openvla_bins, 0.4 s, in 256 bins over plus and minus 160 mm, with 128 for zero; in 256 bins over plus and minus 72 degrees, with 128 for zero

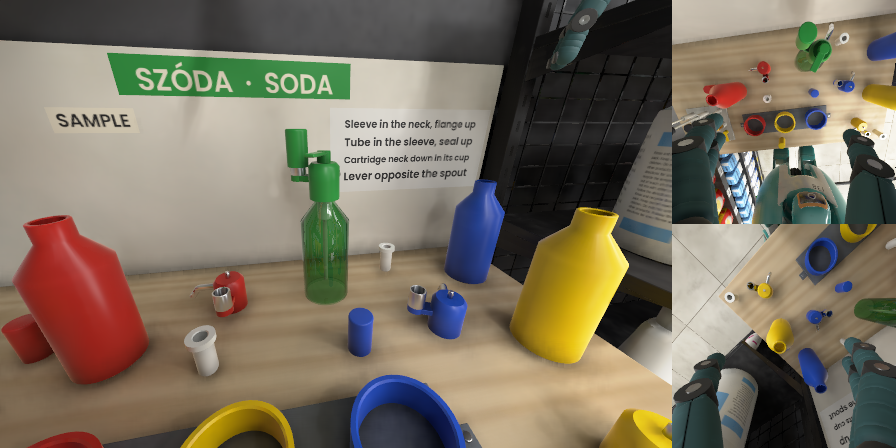R 275 -148 188, -1 93 37, -87 -19 45, 126, tips 0 -75 146, 12 74 147, -12 74 147. L -98 -223 201, 0 93 37, 100 0 1, 126, tips 0 75 145, 12 -74 147, -12 -74 147. Base. Camera 299, 0 -93 -37

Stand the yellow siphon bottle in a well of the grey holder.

134 130 137 128 128 128 235 128 137 128 128 119 128 128 119 128 128 128 128 128 128 128 255 128 128 128 128 128 128 128 128 128 128 128 128
